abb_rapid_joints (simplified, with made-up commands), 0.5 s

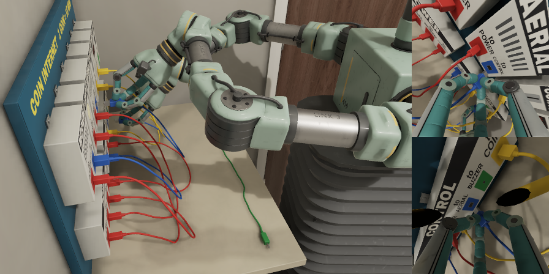R joints 90 37 -102 92 57 -52 -103, 716 -165 952, 76 19 -62, -60 -16 -78, 10, tips 0 -8 144, 15 6 145, -13 6 146. L joints 94 4 -77 83 84 -126 -54, 672 1 1112, 76 20 -62, 60 16 78, 9, tips 0 8 144, 15 -5 147, -13 -6 146. Torso joints 340. Base. Camera 450 703 1504, 1 -81 -58, -100 -2 0
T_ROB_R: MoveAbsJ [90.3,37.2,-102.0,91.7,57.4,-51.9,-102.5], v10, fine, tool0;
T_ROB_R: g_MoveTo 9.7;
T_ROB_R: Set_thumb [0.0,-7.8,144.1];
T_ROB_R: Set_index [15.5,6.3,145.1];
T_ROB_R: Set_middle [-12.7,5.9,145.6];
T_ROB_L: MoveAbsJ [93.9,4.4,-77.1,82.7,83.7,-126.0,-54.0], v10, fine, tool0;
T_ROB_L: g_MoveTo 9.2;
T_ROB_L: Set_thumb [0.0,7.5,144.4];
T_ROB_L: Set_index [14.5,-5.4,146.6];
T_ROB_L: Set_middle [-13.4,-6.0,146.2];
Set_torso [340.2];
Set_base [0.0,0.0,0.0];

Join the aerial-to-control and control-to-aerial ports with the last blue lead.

T_ROB_R: MoveAbsJ [91.7,35.0,-103.9,84.4,64.8,-43.5,-115.8], v60, fine, tool0;
T_ROB_R: g_MoveTo 0.0;
T_ROB_R: Set_thumb [0.0,-6.5,143.5];
T_ROB_R: Set_index [-4.4,3.0,134.5];
T_ROB_R: Set_middle [7.3,2.9,134.6];
T_ROB_L: MoveAbsJ [93.9,3.5,-75.8,77.2,82.2,-122.6,-59.8], v50, fine, tool0;
T_ROB_L: g_MoveTo 0.0;
T_ROB_L: Set_thumb [0.0,6.1,143.7];
T_ROB_L: Set_index [-8.4,-1.4,134.6];
T_ROB_L: Set_middle [8.5,-1.9,134.3];
